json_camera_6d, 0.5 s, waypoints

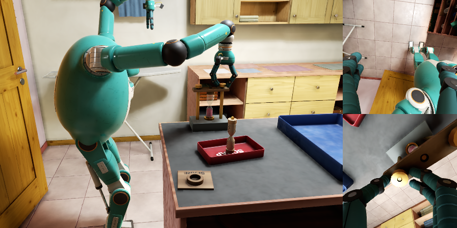R 230 -136 1215, 0 94 34, -88 -16 45, 33, tips 0 -25 146, 12 24 147, -12 24 146. L -126 -533 1654, 1 94 34, 16 33 -93, 126, tips 0 75 145, 12 -74 147, -12 -74 147. Base. Camera 1355, -1 -94 -34
{"right": {"position": [0.230, -0.136, 1.215], "rotation": [-0.480, 0.297, -0.826, -0.877, -0.163, 0.452], "gripper": 0.033, "thumb": [0.000, -0.025, 0.146], "index": [0.012, 0.024, 0.147], "middle": [-0.012, 0.024, 0.146]}, "left": {"position": [-0.126, -0.533, 1.654], "rotation": [0.986, -0.062, 0.153, 0.165, 0.334, -0.928], "gripper": 0.126, "thumb": [0.000, 0.075, 0.145], "index": [0.012, -0.074, 0.147], "middle": [-0.012, -0.074, 0.147]}, "base": [0.000, 0.000, 0.000]}

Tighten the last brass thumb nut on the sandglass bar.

{"right": {"position": [0.231, -0.136, 1.216], "rotation": [0.434, 0.300, -0.849, -0.901, 0.146, -0.409], "gripper": 0.033, "thumb": [0.000, -0.026, 0.146], "index": [0.012, 0.024, 0.147], "middle": [-0.012, 0.024, 0.146]}, "left": {"position": [-0.126, -0.533, 1.654], "rotation": [0.986, -0.062, 0.153, 0.165, 0.334, -0.928], "gripper": 0.126, "thumb": [0.000, 0.075, 0.145], "index": [0.012, -0.074, 0.147], "middle": [-0.012, -0.074, 0.147]}, "base": [0.000, 0.000, 0.000]}
